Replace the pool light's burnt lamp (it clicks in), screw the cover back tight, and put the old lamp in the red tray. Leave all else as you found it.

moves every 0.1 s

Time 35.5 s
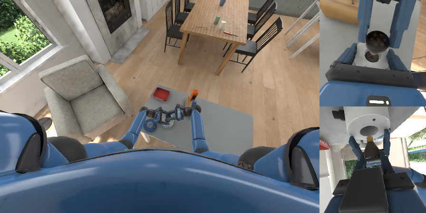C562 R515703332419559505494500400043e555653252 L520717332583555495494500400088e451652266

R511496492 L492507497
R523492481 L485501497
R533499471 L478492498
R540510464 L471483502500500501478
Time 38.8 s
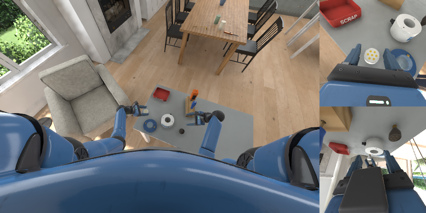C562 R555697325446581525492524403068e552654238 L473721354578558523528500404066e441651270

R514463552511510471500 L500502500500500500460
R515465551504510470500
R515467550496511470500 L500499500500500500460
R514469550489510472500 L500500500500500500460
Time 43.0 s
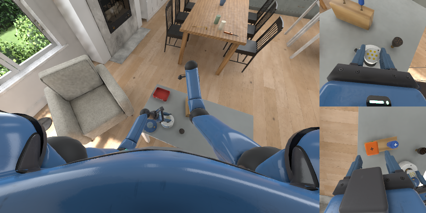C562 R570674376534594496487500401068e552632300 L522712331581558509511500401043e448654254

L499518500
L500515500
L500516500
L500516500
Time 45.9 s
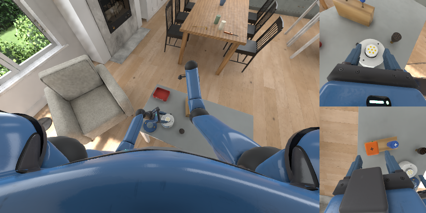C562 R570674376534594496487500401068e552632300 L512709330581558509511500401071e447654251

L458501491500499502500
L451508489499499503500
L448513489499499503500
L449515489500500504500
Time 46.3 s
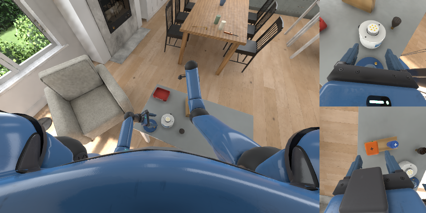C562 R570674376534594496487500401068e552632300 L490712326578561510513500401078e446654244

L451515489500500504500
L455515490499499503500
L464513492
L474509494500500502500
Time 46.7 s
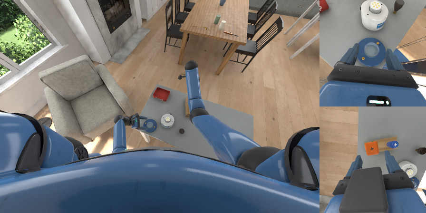C562 R570674376534594496487500401068e552632300 L472718322576564510514500401078e447654243

L486505497
hold
hold
hold
hold
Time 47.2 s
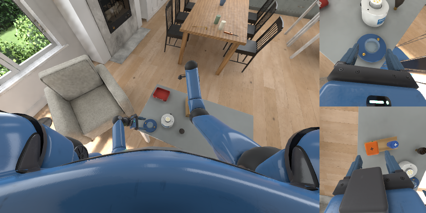C562 R570674376534594496487500401068e552632300 L470719322575565510513500401078e447654243

L510506502
L519513504
L520518504
L517519504
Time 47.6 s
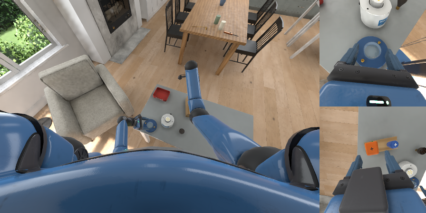C562 R570674376534594496487500401068e552632300 L478725323575565510513500401078e446654245

L512515502
L506510501
hold
L500501500
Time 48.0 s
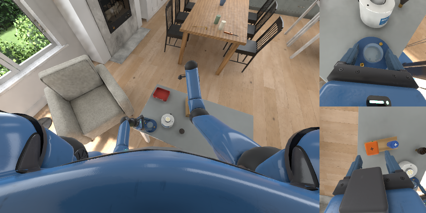C562 R570674376534594496487500401068e552632300 L480729324575565510513500401078e446654247

L500500499500500500460
L500500499500500500460
L500500500500500500460
hold
L500499500500500500460
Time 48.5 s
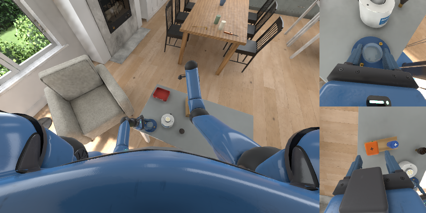C562 R570674376534594496487500401068e552632300 L480729324575565510513500401058e446654247

L500499500500500500490
L500500499500500500490
L500500499500500500490
hold
L500499500
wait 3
L500498500
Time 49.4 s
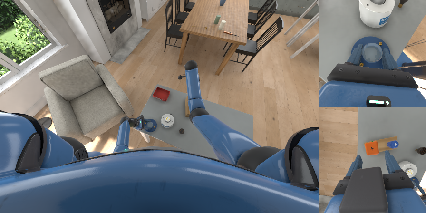C562 R570674376534594496487500401068e552632300 L480729323575565510513500401057e446654247

L500495500
L500488500
L501479501
L510465503
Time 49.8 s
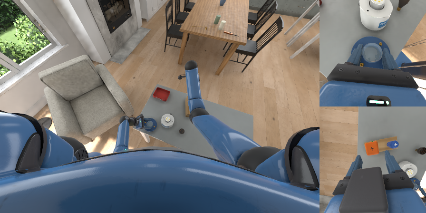C562 R570674376534594496487500401068e552632300 L480724324575565510513500401057e446654245

L520454506
L526460508500499499500
L525475508
L515487505
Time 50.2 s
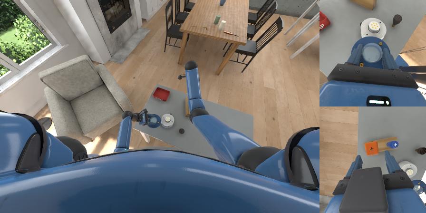C562 R570674376534594496487500401068e552632300 L490708327575565511514500401057e446654242

L505496502
hold
hold
hold
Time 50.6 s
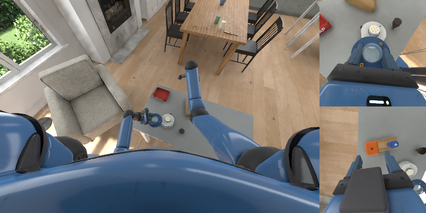C562 R570674376534594496487500401068e552632300 L492707327575565511514500401057e446654242

hold
hold
hold
hold
R510505499 L512499502
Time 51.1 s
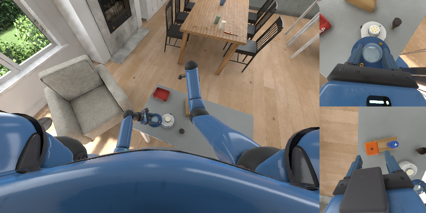C562 R570674376534594496487500401068e552632300 L492707327575565511515500401057e446654242

R519511498 L525499504
R518521498 L533499505
R513530499 L537499506
R507535499 L538499506500499500500
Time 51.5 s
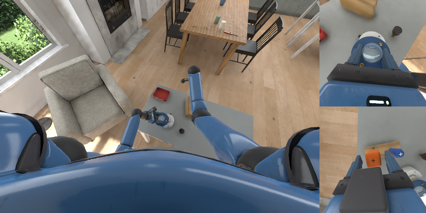C562 R577685376534594495487500401068e554633299 L507707330575565511515500401057e445654246

R502534499 L536501506
R499528499 L528505505
R499520500500500500460 L519509503
R499510500500500500460 L510510502
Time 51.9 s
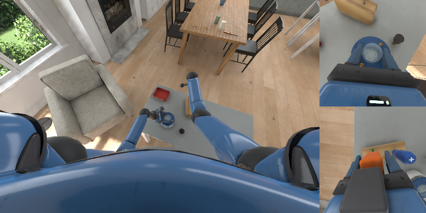C562 R577696375534594495487499401068e555633299 L519710331575565511515500401057e447654251

R500502500501500500460 L503508500
L500504500
R500499499500500500460
R499499499500500500460
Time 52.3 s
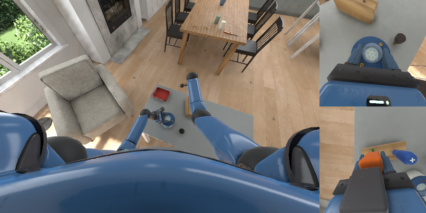C562 R577697375534594496487500401046e555633298 L519712331575565512515500401057e447654252

R500499500500500500490
R500499500500499500490
R500499499500500500490
hold
hold
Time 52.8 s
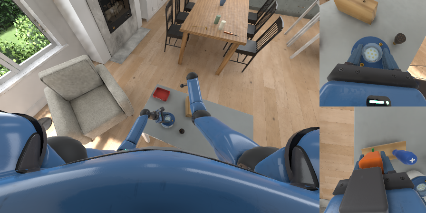C562 R577697375534594496487501401046e555633298 L519712331575565511515500401057e447654252

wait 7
L500500499500500500509
hold
hold
hold
hold
L501500500500500500509
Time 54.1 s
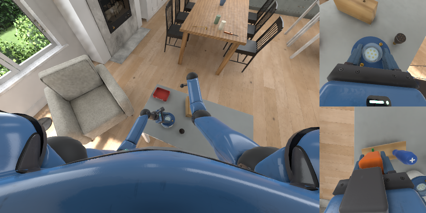C562 R577697375534594496487501401046e555633298 L519712331575565511515500401058e447654252

L501507500
L500514499
hold
L499500500500499500518
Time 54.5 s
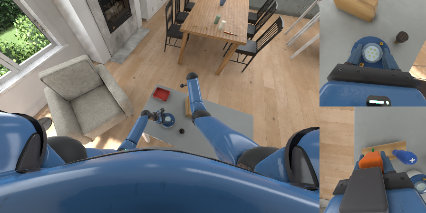C562 R577697375534594496487501401046e555633298 L519716331575565512515500401065e448654253

hold
hold
hold
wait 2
R500484500 L492486498
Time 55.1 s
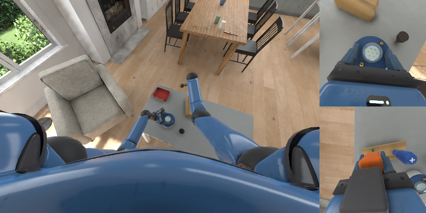C562 R577696375534594496487501401046e555633298 L519715331575565512516500401076e448654253

R500468500 L484472496501500498518
R499454500 L488469494502500491500
R498448497500498500500 L497471491503500483500
R491459491500492500500 L505471489504500476500
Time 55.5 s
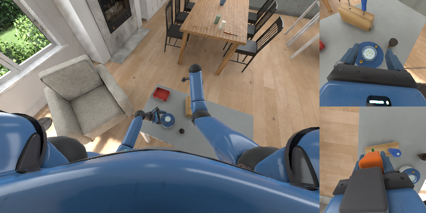C562 R576676375534594497490501400046e555633298 L515701328586550514516500401086e445654246

R484475483499485500500 L510470489505500473500
R478486476499477499500 L511473489505499475500
R474490473500472499500 L510477489504499480500
R474494473500470500500 L505486492502500489500
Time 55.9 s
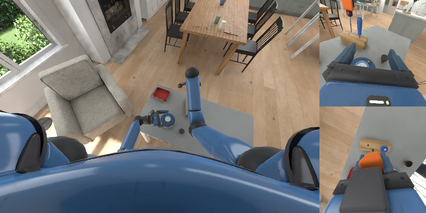C562 R566671364533594509527500404046e551642285 L520691324597518517517500401094e444654241

R475495475500469500500
R476497477500469500500
R477498478500470500500
R477498478500470500500
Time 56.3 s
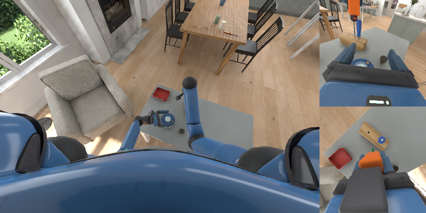C562 R555670354525594524568500427046e550649270 L520690323597517516517500401094e444654241

R476498478500470500500
R477498477500470500500
R476498476500470500500
R475499475500470500500
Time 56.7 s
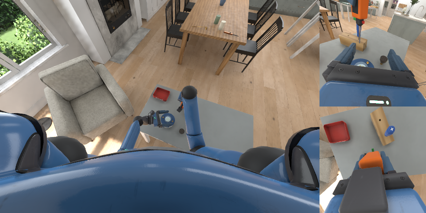C562 R544669344512594533594500466046e550652257 L520690323597517516517500401094e444654241

R473500474500469500500
R471502471500470500500
R471505470500473500500
R478510475500479500500
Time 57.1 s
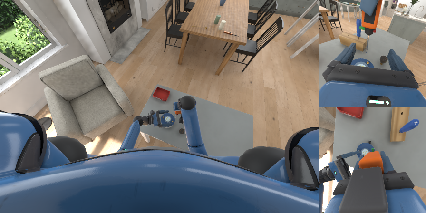C562 R532671332497594535600500509046e552654245 L520690323597517516517500401094e444654241

R486513484500487500500
R493509493499494500500
R498502498
hold
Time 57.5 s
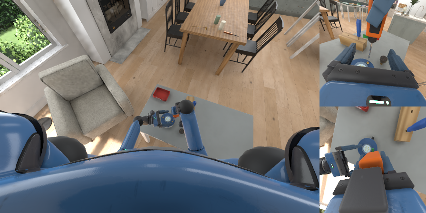C562 R529674329494594534598500517046e553654240 L520690323597517516517500401094e444654241

hold
hold
hold
hold
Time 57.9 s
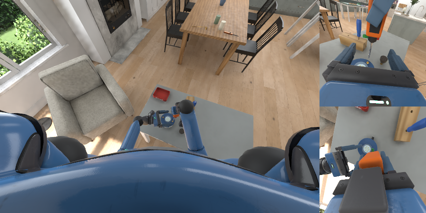C562 R529674329494594534599500517046e553654240 L520690323597517516517500401094e444654241

L512495502
L524491504
L529491504
L527494503
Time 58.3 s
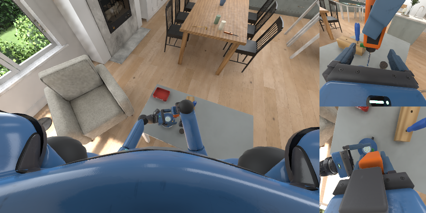C562 R529674329494594534599500517046e553654240 L530687325597517516517500401094e444654243

L517497496
L507498489
L502499486
L500499488
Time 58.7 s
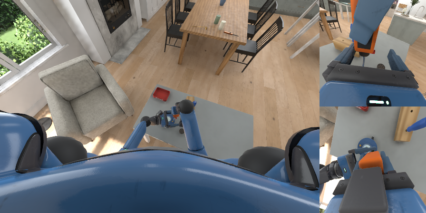C562 R529674329494594534599500517046e553654240 L533687321597518517517500401094e443654242

R500499500501500500500 L493500497
L485500505
L474504504
L466509501500500501460
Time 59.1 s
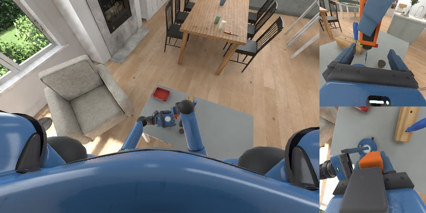C562 R529674329494594534599500517046e553654239 L525688321597518516517500401094e443654240

L460520502498500509460
L459530506497500517460
L466536510496500521460
R500499500 L476539512496500522460
